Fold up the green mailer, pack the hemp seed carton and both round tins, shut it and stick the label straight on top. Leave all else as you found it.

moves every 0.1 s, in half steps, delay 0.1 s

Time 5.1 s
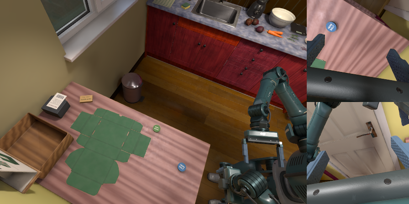C558 R622651279487517402408534518110e676648392 L587681261500600500487500401110e630638201

R394490545438562397500
R395512558438562397500
R404516562438560402500
R420518561440558412500
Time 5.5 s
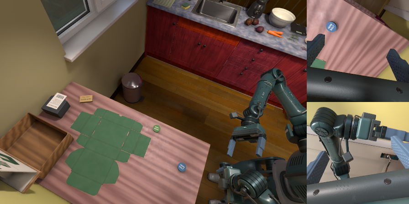C558 R599648288447499415473595515110e676651393 L587681261500600500487500401110e630638201

R435530562443558415500
R452548563447558417500
R469560565449558420500
R489572561453556422500
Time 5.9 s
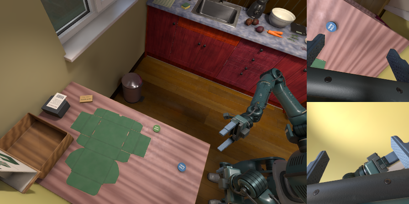C558 R584655302418514444536588469110e675651392 L587681261500600500487500401110e630638201

R506576556459556427500
R522578551465554430500
R537576544469552434500
R546570538476550440500
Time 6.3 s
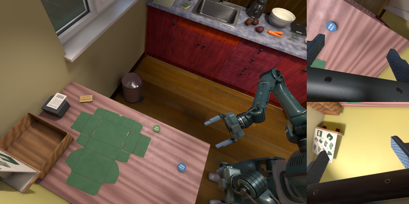C558 R584672315418548469552543426110e674651392 L587681261500600500487500401110e630638201

R555560533483546443500
R560552528487542447500
R559544524491538454500
R560538522495534460500
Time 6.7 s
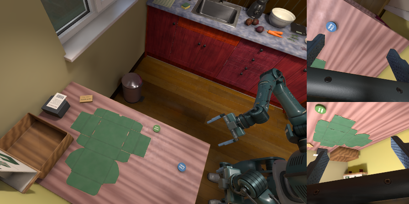C558 R596686322438577486533510406110e673650391 L587681261500600500487500401110e630638201

R556528518497530465500
R549520514499524471500
R541514511500518476500
R533510509501514480500
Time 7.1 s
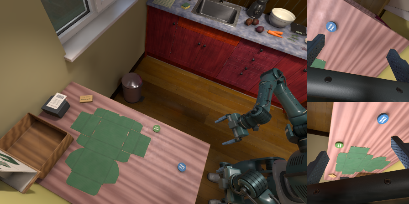C558 R608692326459591495512500401110e673649391 L587681261500600500487500401110e630638201

R522506506502510486500
R512504503502506492500
hold
hold
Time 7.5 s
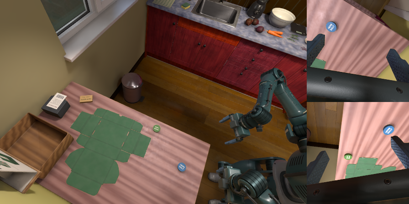C558 R614694327469595499503500400110e673649390 L587681261500600500487500401110e630638201

hold
hold
B500497502
B501492504
R501500503 B501488506
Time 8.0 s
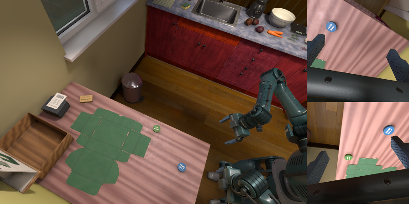C558 R614694328469595499504500400110e673649391 L587681261500600500487500401110e630638201

B502485509
B502481511
B502478512
B503475514
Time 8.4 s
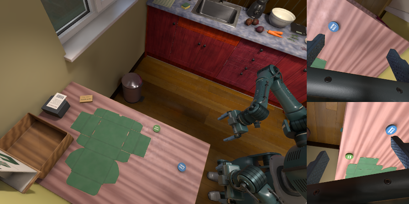C558 R612694332469595498507500400110e670649396 L588681265500600500490500400110e632638206

B503472516
B503469518
B504468518
B504466519
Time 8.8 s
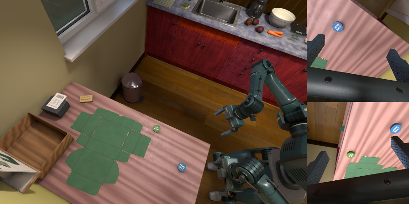C558 R610694340469595496512500401110e664649406 L589681271500600500495500400110e636638214

B504464520
B504463521
B504463521
B505463521
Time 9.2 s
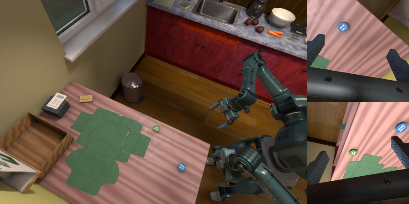C558 R606694349470595494518500402110e656649418 L589681280500600500502500400110e639638225

B505464521
B504465520
B504465520
B504466519
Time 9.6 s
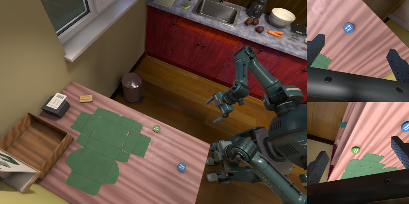C558 R601694358470595493524500403110e647649430 L589681287500600500508500400110e643638236

B503469518
B503472516
B503474515
B502477513
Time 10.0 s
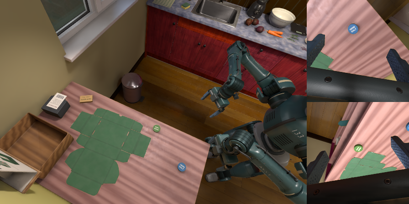C558 R596694365471595491530500404110e638649440 L588681294500600500513500401110e645638246

B502480511
B502484509
B501488507
B501492505
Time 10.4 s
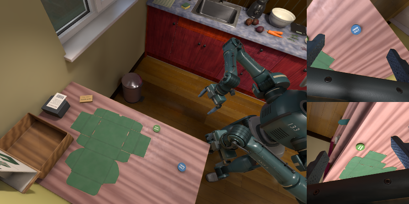C558 R594694370471595490533500405110e632649446 L588681298500600500517500401110e646638253

B501495503
B500497502
B500494504
B501487507
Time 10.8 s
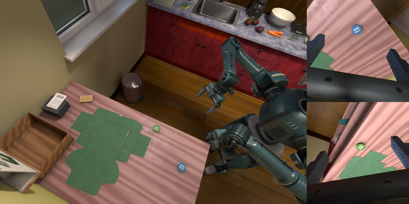C558 R593694371471595490533500406110e630649448 L587681299500600500517500402110e646638255

R499500502 B502479512
B503473515
B504470517
B504468518
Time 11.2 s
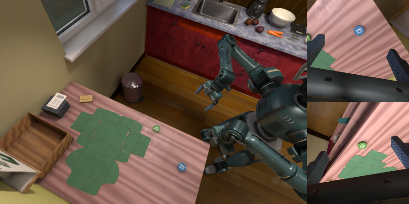C558 R589694376471595489537500407110e625649453 L587681304500600500521500402110e647638261

B503469518
B503472517
B503476514
B502482510
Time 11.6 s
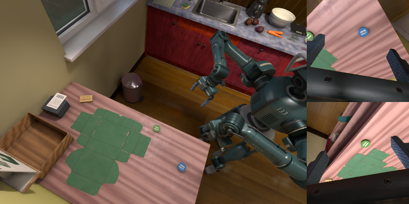C558 R584694382472595487542500409110e615649462 L586681310500600500527500404110e648638270

B501490506
B500496503
B501495503
B504488507
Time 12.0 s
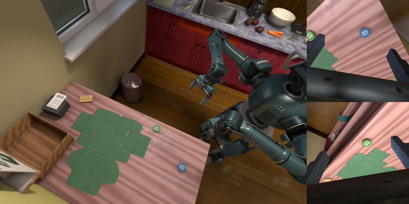C558 R582694384472595486544500410110e611649465 L585681312500600500528500404110e648638275

B506480512
B508474516
B509470518
B510469519
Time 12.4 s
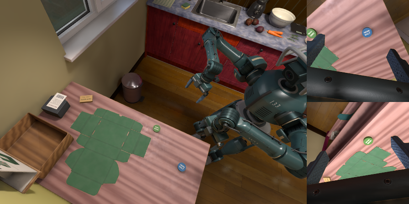C558 R577694387473595485547500412110e603649469 L582681316500600500532500405110e647638280

B509470518
B508473516
B507479513
B505486509
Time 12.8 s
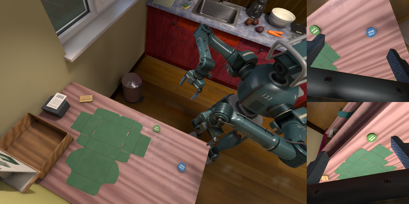C558 R568694392474595484552500415110e591649475 L578681321500600500537500407110e645638288

hold
B502496503
B505491506
B510483512
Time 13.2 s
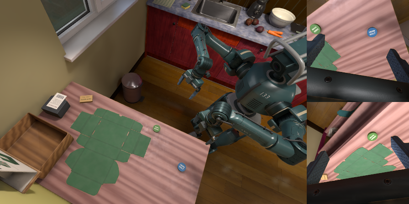C558 R566694392474595484553500415110e586649476 L577681321500600500539500408110e644638291

B514476516
B516471519
B518470520
B518470520
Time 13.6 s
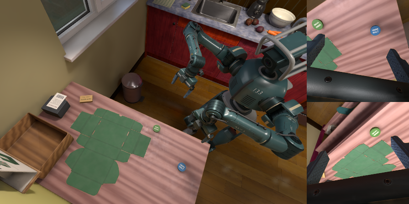C558 R556694394475595482558500418110e574649478 L571681323500600500543500410110e640638296

B516472518
B513477515
B510484511
B506491507
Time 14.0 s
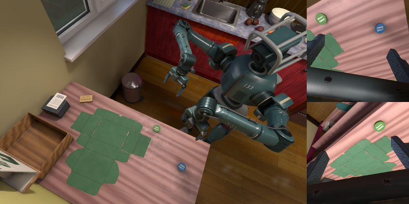C558 R546694395476595481562500421110e558649480 L563681326501600500548500412110e634638302

B502496503
B501497502
B504493505
B507487508
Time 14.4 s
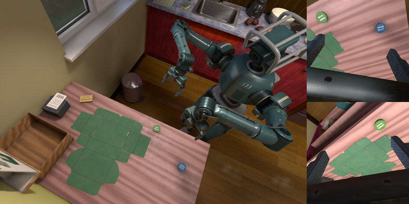C558 R544694395476595481563500422110e554649480 L563681326500600500549500413110e633638303

B509482511
B512479513
B514476516
B515472518
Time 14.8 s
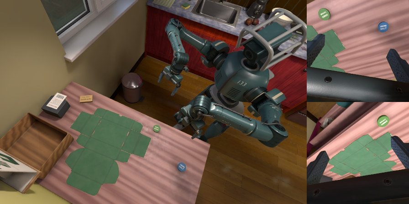C558 R538694396476595480565500424110e545649481 L559681327500600500552500414110e629638307

B517469520
B518467521
B519466522
B520465523
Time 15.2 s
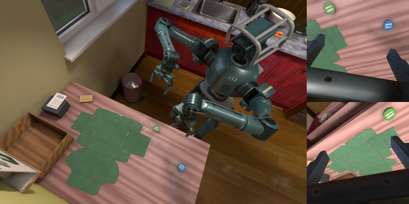C558 R524694396478595478570500429110e528649482 L550681329500600500557500418110e623638313

B521464523
B520464523
B520464523
B519465523
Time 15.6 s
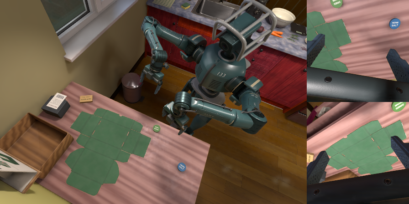C558 R510694396480595477575500434110e507649482 L540681331500600500563500422110e614638320

B518467522
B517470520
B516472518
B515474516
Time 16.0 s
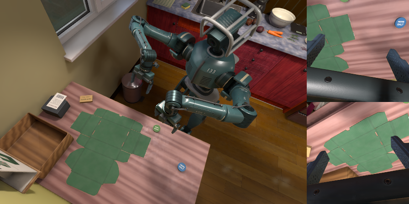C558 R497694394481595476579500439110e488649480 L531681331500600500568500427110e606638325

B513478514
B510481512
B507485510
B505490507
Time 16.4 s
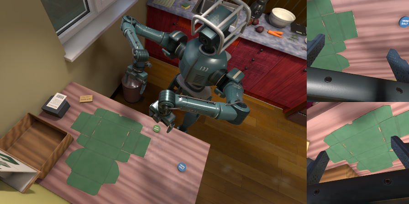C558 R488694393482595475582500442110e475649478 L525681331500600500571500430110e600638329

B503495504
B502498501
B502496502
B503491505
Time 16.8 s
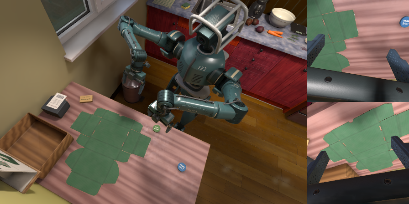C558 R487694392483595475582500443110e471649477 L524681331500600500572500431110e598638330

B505486509
B507481511
B508477514
B510473516
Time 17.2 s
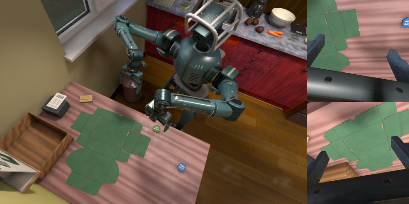C558 R482694392483595474584500446110e465649477 L521681332500600500574500433110e595638332

B511470518
B512468520
B513466521
B514465522
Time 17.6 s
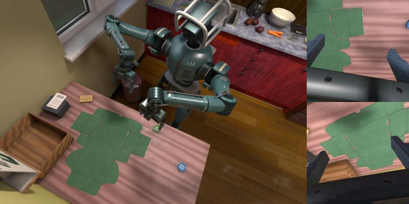C558 R471694391485595473587500451110e451649475 L514681334500600500578500437110e589638338

B514465522
B513465521
B513466520
B512468520
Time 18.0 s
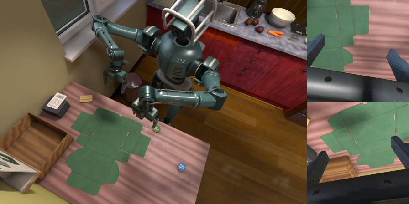C558 R459694390487595472590500457110e433649471 L506681335500600500582500442110e580638344

B511471519
B510474516
B508477514
B507481511
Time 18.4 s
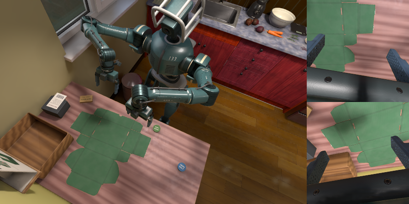C558 R450694388488595472592500462110e419649468 L499681336500600500585500447110e572638349

B505486509
B503491506
hold
hold
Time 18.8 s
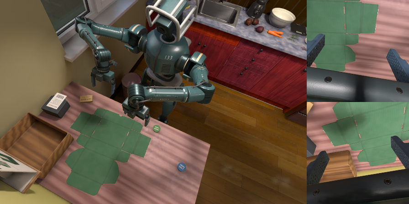C558 R446694387489595471593500464110e412649466 L497681336500600500586500449110e569638352

hold
hold
hold
R495510491500500500496 L494512499497498501496
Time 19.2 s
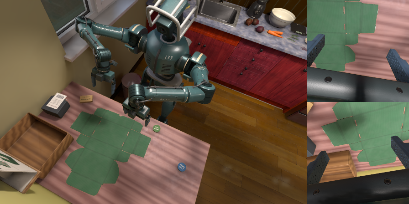C558 R446694387489595471593500464110e412649466 L497681336500600500586500449110e569638352

R491520482500500500486 L487526498495498502486
R481538466 L478550496492496503500
R474554452500498500486 L469570496489492504486
R468564442 L462584495486490507500
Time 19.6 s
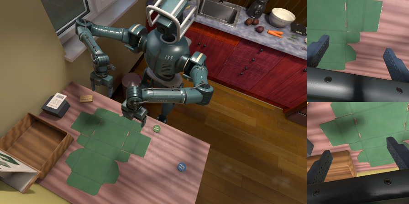C558 R444699382489595471593500464096e411651463 L494687336499600496587499451096e568641351

R465566439498498499485 L461588494485492508485e478526494
R465568439 L461588494486492507500e477524498
R467568440499500502485 L460586496486490507485e470530499
R471566435 L460588496485490508500e467532500
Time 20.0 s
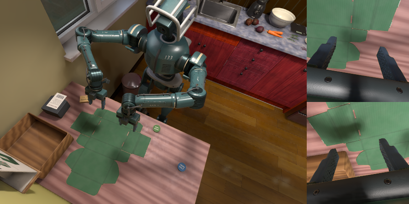C558 R435715367490595471594499465068e412658454 L484709334495599484591498458068e562647350

R476562435500498500489 L462586495487492509489
R482554440 L467574495488494507500
R488544450499500502497 L472560498490494506497
R493530463e517512468 L480542499493496505500
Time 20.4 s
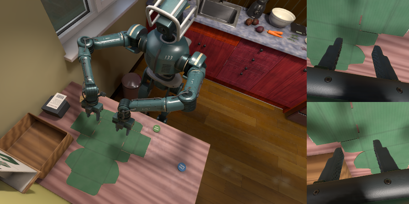C558 R430728354490595471594500466050e416665443 L476727333491596474593499464050e555654350

R497518479e511504481 L488524497495498502500
R500506491 L494510499497498501500
hold
R500500500
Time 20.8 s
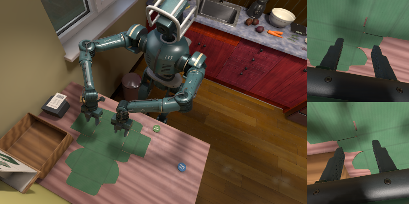C558 R430732350489595471594500465050e419667438 L474732333490595471594500466050e551658351

hold
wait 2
R500512500 L503512499
R501528498 L504530497
R503552495 L502556496
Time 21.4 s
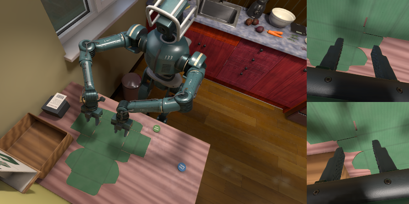C558 R430733350489595471594500465050e419667438 L474732333489595471594500466050e552658350

R502570492 L502578496e487536500
R501580494 L504584495e484540501
R502578496498498499500 L504582495501500498500e488544503
R501568498 L503572499
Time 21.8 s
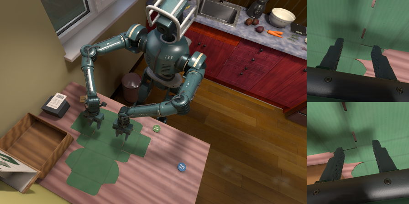C558 R430747348489595471594500465050e420674435 L475748332490595471594500466050e549666350

R499554497 L500556500
R501538498 L501538498
R503522499 L501524498
R500512500
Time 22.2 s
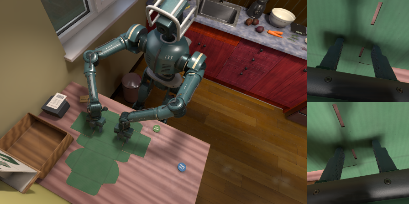C558 R430759348490595470594499466049e422681433 L475761332491595471594499466050e547674351

R500514500502500501500
hold
hold
R502512505 L503512504
R506510512502502501500 L506512510
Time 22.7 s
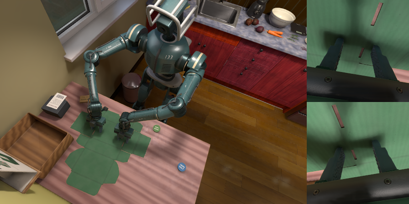C558 R430759348490595470594499466049e422682433 L475761332490595471594499466050e547674351

R514512527502504501500e491490509 L513512519503504499500
R524512543504506500500 L520512532503506499500
R527512551504506500500 L523512540503508499500e512490493
R525512550504506500500 L524512538504506497500
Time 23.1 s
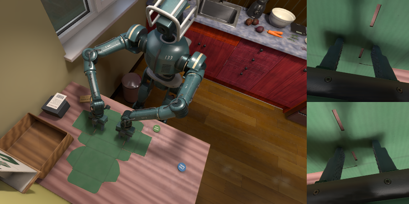C558 R433759353488595470593499462049e420680436 L478761335488595470593500463050e549673350

R521512543504504500500 L519512534504506497500
R518512533504502500500 L515512525
R510512520504502500500 L510512516505502498500
hold
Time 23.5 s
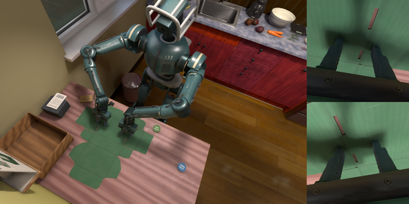C558 R437759359487594469591499459049e417678440 L480761340487595471591500459050e551671349

hold
hold
R503504508 L505504507
R501496507504498500504 L505494507504500497504
R494482499504498500500 L503482495
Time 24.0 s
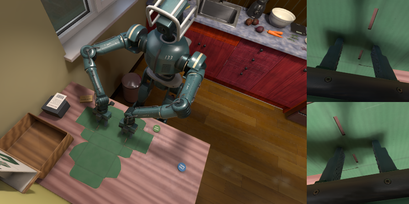C558 R437759360487595470591499458050e417678440 L481761341487595472591500459050e552671349

R483470485504498497514 L501470479504498502512
R467476471504498495500 L505476458506498501500
R455488461505498494516 L506488441509498500516
R446494454506498492500 L505496434511498501500e513508495
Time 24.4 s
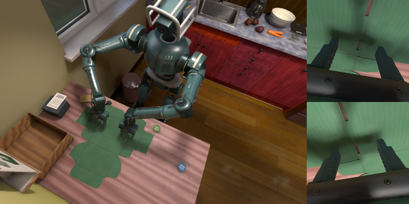C558 R433754357489596473591499460065e418677439 L482756336488596474592501460066e555669348

R443496453505498494513 L504498431510498503513
R450498456505498494500 L503498437508498502500
R457498464504498495503 L504498449506498501503
R470500475502498496500 L503498466
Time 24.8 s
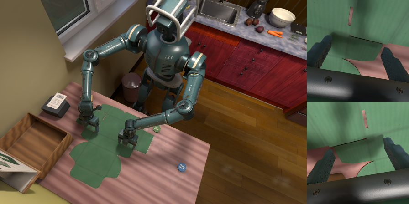C558 R423753348495597476592495461086e423680432 L482755323487597481592504461087e557672347

R483500485 L501500479502500501500
R492500494500500500500 L500500491
hold
hold
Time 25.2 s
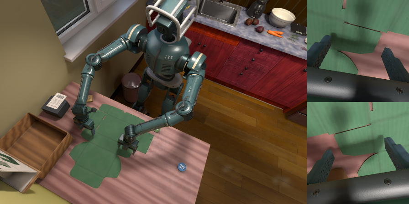C558 R417753343498598478592493462089e427682428 L483755316487598484592506462090e557675347

hold
R499504502 L501504498
R500510500 L501512498
R499524502 L502524501
